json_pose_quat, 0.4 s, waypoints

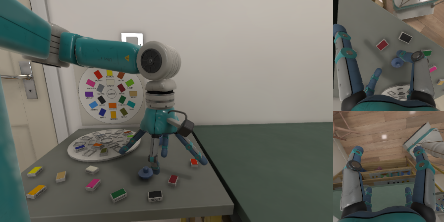R 360 -454 255, 0 0 -100, 0 100 0, 126, tips 0 -73 123, 72 0 123, 0 72 123, -72 0 123. L 334 313 46, 0 1 -100, -81 -58 0, 51, tips 0 32 123, 96 0 109, 0 -32 123, -95 0 110. Base. Head 49 15. Camera 139 70 244, 64 73 -25, 75 -66 0
{"right": {"position": [0.360, -0.454, 0.255], "rotation": [0.001, 0.000, -1.000, 0.000], "gripper": 0.126, "thumb": [0.000, -0.073, 0.123], "index": [0.072, 0.000, 0.123], "middle": [0.000, 0.072, 0.123], "ring": [-0.072, 0.000, 0.123]}, "left": {"position": [0.334, 0.313, 0.046], "rotation": [0.002, -0.890, 0.457, 0.002], "gripper": 0.051, "thumb": [0.000, 0.032, 0.123], "index": [0.096, 0.000, 0.109], "middle": [0.000, -0.032, 0.123], "ring": [-0.095, 0.000, 0.110]}, "base": [0.000, 0.000, 0.000], "head": [0.851, 0.256]}

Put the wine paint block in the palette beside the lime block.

{"left": {"position": [0.343, 0.283, 0.031], "rotation": [0.001, -0.870, 0.493, -0.001], "index": [0.096, 0.000, 0.108], "ring": [-0.097, 0.000, 0.108]}}
